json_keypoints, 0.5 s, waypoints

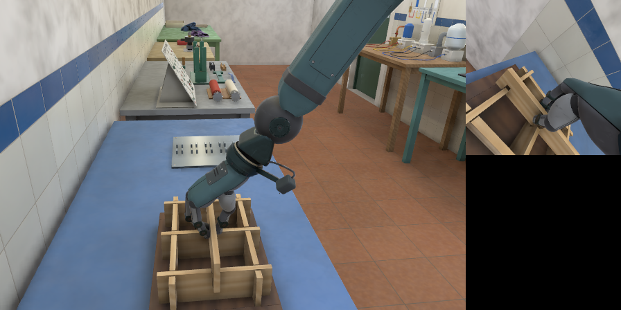R 242 625 112, 18 -5 -98, 4 100 -5, 5, tips 15 35 124, 21 55 125, 4 54 125. Base. Camera -302 720 507, 89 -21 -41, -23 -97 2
{"arm": {"points": [220.6, 631.3, 230.2, 241.9, 612.8, 113.0, 242.8, 637.3, 111.8], "thumb": [15.1, 35.2, 124.3], "index": [21.4, 55.5, 125.5], "middle": [3.9, 54.2, 124.9]}, "base": [0.0, 0.0, 0.000]}

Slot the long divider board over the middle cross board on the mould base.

{"arm": {"points": [220.8, 630.7, 212.8, 242.3, 614.4, 95.4, 243.0, 634.4, 94.5], "thumb": [13.3, 52.2, 118.3], "index": [19.9, 46.5, 121.9], "middle": [4.5, 45.6, 120.2]}, "base": [-0.2, 0.0, 0.000]}
